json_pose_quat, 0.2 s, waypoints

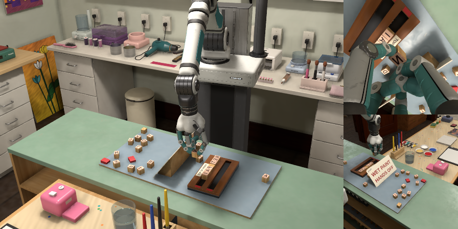R 640 92 144, 3 9 -100, -29 -95 -10, 17, tips 0 -26 148, -14 4 119, 7 10 147, -7 10 148, 20 7 92. Base. Camera 1795 497 927, -82 -34 -46, -37 93 -4
{"arm": {"position": [0.640, 0.092, 0.144], "rotation": [0.049, -0.988, 0.148, -0.006], "gripper": 0.017, "thumb": [0.000, -0.026, 0.148], "index": [-0.014, 0.004, 0.119], "middle": [0.007, 0.010, 0.147], "ring": [-0.007, 0.010, 0.148], "little": [0.020, 0.007, 0.092]}, "base": [0.000, 0.000, 0.000]}

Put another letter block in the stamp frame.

{"arm": {"position": [0.654, 0.119, 0.100], "rotation": [0.060, -0.996, 0.070, -0.003], "gripper": 0.003, "thumb": [0.000, -0.018, 0.145], "index": [-0.017, 0.005, 0.115], "middle": [0.004, 0.004, 0.144], "ring": [-0.003, 0.006, 0.146], "little": [0.020, 0.007, 0.093]}}
